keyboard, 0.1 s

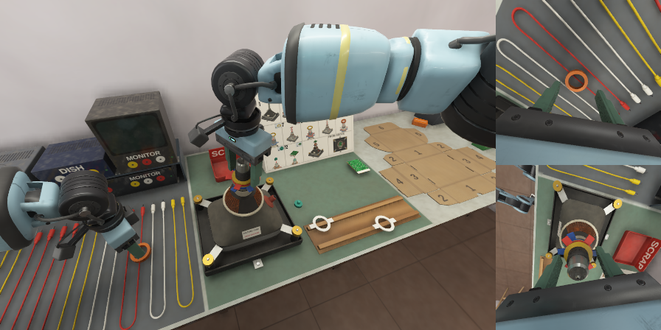R -11 319 302, 1 100 -1, -71 1 70, 64. L -302 496 216, -1 100 0, -75 -1 67, 67. Base. Head 0 44. Camera 556, 0 70 72, 100 0 0

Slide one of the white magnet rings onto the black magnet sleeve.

R> r19
